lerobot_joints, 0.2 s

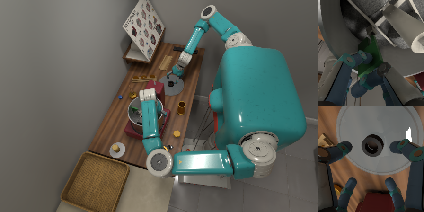R joints 45 81 -79 129 43 -62 -32, 354 -367 930, 30 -8 -95, -26 95 -16, 73, tips 0 -44 123, 43 0 123, 0 42 123, -43 0 123. L joints 77 27 -67 91 86 -85 -116, 426 10 1061, -6 -17 -98, 97 -24 -2, 19, tips 0 -24 85, 7 0 122, 0 -56 123, -9 0 124. Torso joints 578. Base. Camera 305 456 1885, 11 -51 -85, -99 -13 -5
{"right_j1.pos": 45.3, "right_j2.pos": 80.5, "right_j3.pos": -79.3, "right_j4.pos": 129.0, "right_j5.pos": 42.7, "right_j6.pos": -61.9, "right_j7.pos": -32.2, "right_grip.pos": 58, "right_thumb_x.pos": 0.0, "right_thumb_y.pos": -43.5, "right_thumb_z.pos": 123.3, "right_index_x.pos": 43.3, "right_index_y.pos": 0.0, "right_index_z.pos": 123.2, "right_middle_x.pos": 0.0, "right_middle_y.pos": 42.4, "right_middle_z.pos": 122.7, "right_ring_x.pos": -42.8, "right_ring_y.pos": 0.0, "right_ring_z.pos": 122.7, "left_j1.pos": 76.6, "left_j2.pos": 26.9, "left_j3.pos": -67.1, "left_j4.pos": 91.2, "left_j5.pos": 85.7, "left_j6.pos": -84.6, "left_j7.pos": -116.5, "left_grip.pos": 15, "left_thumb_x.pos": 0.0, "left_thumb_y.pos": -23.5, "left_thumb_z.pos": 84.9, "left_index_x.pos": 6.5, "left_index_y.pos": 0.0, "left_index_z.pos": 122.1, "left_middle_x.pos": 0.0, "left_middle_y.pos": -55.6, "left_middle_z.pos": 123.2, "left_ring_x.pos": -9.5, "left_ring_y.pos": 0.0, "left_ring_z.pos": 124.3, "t1.pos": 577.6, "forward.pos": 0.0, "left.pos": 0.0, "turn_left.pos": 0.0}

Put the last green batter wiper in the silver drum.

{"right_j1.pos": 45.3, "right_j2.pos": 80.5, "right_j3.pos": -79.3, "right_j4.pos": 129.0, "right_j5.pos": 42.7, "right_j6.pos": -61.9, "right_j7.pos": -32.2, "right_grip.pos": 58, "right_thumb_x.pos": 0.0, "right_thumb_y.pos": -43.7, "right_thumb_z.pos": 123.3, "right_index_x.pos": 43.0, "right_index_y.pos": 0.0, "right_index_z.pos": 123.2, "right_middle_x.pos": 0.0, "right_middle_y.pos": 43.1, "right_middle_z.pos": 122.7, "right_ring_x.pos": -43.1, "right_ring_y.pos": 0.0, "right_ring_z.pos": 122.8, "left_j1.pos": 75.5, "left_j2.pos": 26.5, "left_j3.pos": -67.9, "left_j4.pos": 90.9, "left_j5.pos": 84.5, "left_j6.pos": -83.6, "left_j7.pos": -116.8, "left_grip.pos": 15, "left_thumb_x.pos": 0.0, "left_thumb_y.pos": -23.5, "left_thumb_z.pos": 84.9, "left_index_x.pos": -9.3, "left_index_y.pos": 0.0, "left_index_z.pos": 112.1, "left_middle_x.pos": 0.0, "left_middle_y.pos": -55.5, "left_middle_z.pos": 123.2, "left_ring_x.pos": 6.0, "left_ring_y.pos": 0.0, "left_ring_z.pos": 115.7, "t1.pos": 577.7, "forward.pos": 0.2, "left.pos": 0.0, "turn_left.pos": 0.0}
